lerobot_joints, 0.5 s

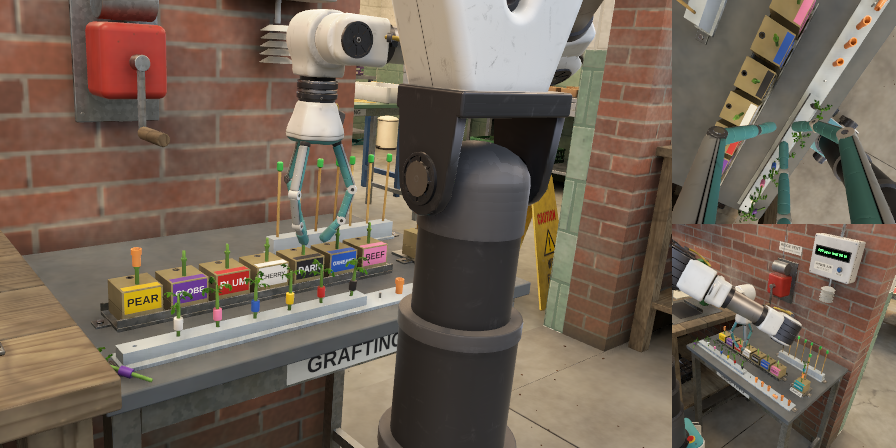R joints 58 35 -88 127 58 -92 -96, 393 -43 120, 0 0 -100, -99 -12 0, 28, tips 0 -20 200, 18 10 200, -17 10 199. Torso joints 462. Camera -446 414 401, 83 -49 -27, -50 -86 5
{"j1.pos": 57.8, "j2.pos": 35.4, "j3.pos": -88.3, "j4.pos": 127.3, "j5.pos": 58.5, "j6.pos": -92.2, "j7.pos": -95.8, "grip.pos": 16, "thumb_x.pos": 0.0, "thumb_y.pos": -20.4, "thumb_z.pos": 199.6, "index_x.pos": 17.7, "index_y.pos": 10.0, "index_z.pos": 199.6, "middle_x.pos": -17.3, "middle_y.pos": 9.7, "middle_z.pos": 199.3, "t1.pos": 462.3}

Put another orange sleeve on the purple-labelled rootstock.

{"j1.pos": 53.8, "j2.pos": 56.4, "j3.pos": -88.9, "j4.pos": 133.2, "j5.pos": 55.1, "j6.pos": -83.1, "j7.pos": -108.0, "grip.pos": 16, "thumb_x.pos": 0.0, "thumb_y.pos": -20.2, "thumb_z.pos": 199.2, "index_x.pos": 16.9, "index_y.pos": 9.9, "index_z.pos": 199.6, "middle_x.pos": -17.2, "middle_y.pos": 9.9, "middle_z.pos": 199.3, "t1.pos": 462.3}
